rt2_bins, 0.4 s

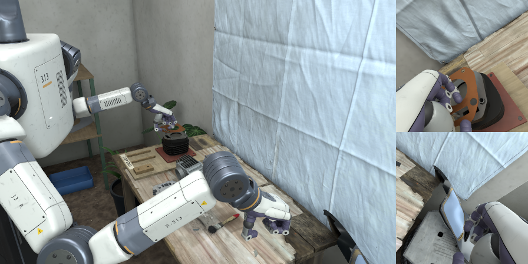R 648 -255 253, 4 1 -100, 92 40 4, 22, tips 16 21 107, 17 73 108, 6 44 74, -10 40 66, -22 39 60. L 357 549 135, 4 -9 -100, -87 -49 1, 18, tips 16 -21 107, 17 -65 108, 7 -44 64, -10 -43 57, -22 -41 52. Base. Camera 499 -807 764, 0 91 -42, 100 -1 0

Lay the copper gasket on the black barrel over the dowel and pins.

0 128 128 128 128 128 128 195 128 128 128 128 128 128 128 128 128 128 128 128 128 128 128 134 126 122 125 128 128 246 128 128 128 128 128 128 128 128 128 128 128 128 128 128 128 128 128 128
